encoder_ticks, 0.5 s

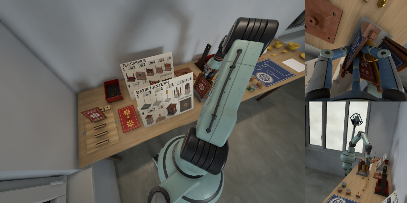R joints 59 45 76 9 54 129, 330 -521 973, 7 -1 -100, -97 22 -7, 30, tips 0 -23 146, 20 12 146, -19 11 147. Torso joints 311. Base. Head -32 57. Camera 28 173 1550, 46 -29 -84, -53 -85 0
2714,2559,2916,2152,2660,3516,30,0,-23,146,20,12,146,-19,11,147,311,0,0,2048,1684,2700

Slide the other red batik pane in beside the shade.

2713,2469,2918,2146,2732,3516,36,0,-26,146,23,13,146,-22,13,147,311,0,0,2048,1685,2699
